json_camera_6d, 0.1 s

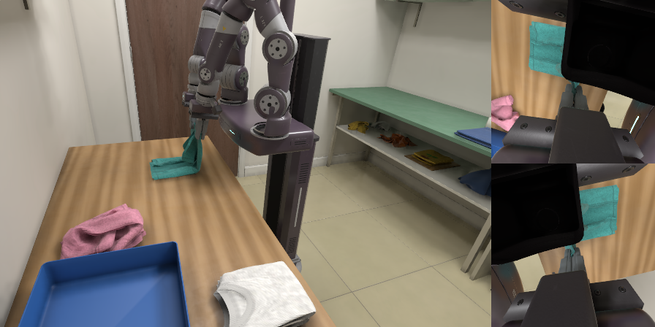R -201 -148 1140, -15 93 33, -91 0 -41, 5. L -164 -102 1055, -22 86 47, 91 1 41, 7. Base. Camera 1326, 5 -89 -45
{"right": {"position": [-0.201, -0.148, 1.140], "rotation": [0.387, 0.360, -0.849, -0.910, 0.001, -0.414], "gripper": 0.005}, "left": {"position": [-0.164, -0.102, 1.055], "rotation": [-0.346, -0.516, 0.784, 0.912, 0.010, 0.409], "gripper": 0.007}, "base": [0.000, 0.000, 0.000]}

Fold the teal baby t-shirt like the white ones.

{"right": {"position": [-0.199, -0.148, 1.141], "rotation": [0.386, 0.361, -0.849, -0.911, 0.003, -0.412], "gripper": 0.000}, "left": {"position": [-0.162, -0.101, 1.055], "rotation": [-0.346, -0.515, 0.784, 0.913, 0.008, 0.408], "gripper": 0.006}, "base": [0.001, 0.000, 0.000]}
